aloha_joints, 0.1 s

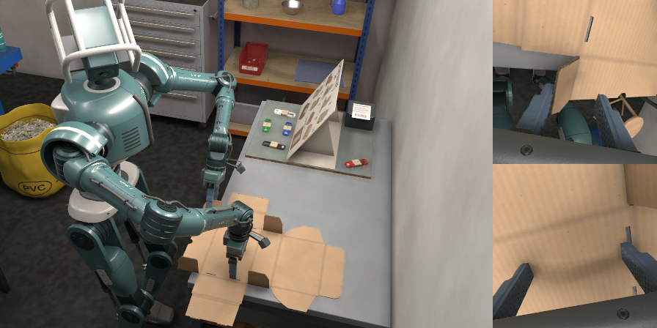R joints 86 27 -119 88 88 -60 63, 467 -133 15, 0 0 -100, -2 -100 0, 102. L joints 64 44 -93 122 68 -58 78, 326 52 58, 0 -42 -91, -1 -91 42, 48. Torso joints 484. Base. Camera 673 -1051 1174, -16 76 -63, 97 23 3
[1.121, 0.765, -1.630, 2.125, 1.188, -1.005, 1.366, 0.43, 1.510, 0.465, -2.069, 1.529, 1.540, -1.050, 1.106, 0.93, 0.484, 0.000, 0.000, 0.000]

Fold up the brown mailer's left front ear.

[1.167, 0.645, -1.621, 2.065, 1.211, -1.038, 1.425, 0.35, 1.476, 0.436, -2.080, 1.486, 1.531, -1.032, 1.104, 0.95, 0.482, 0.000, 0.000, 0.000]
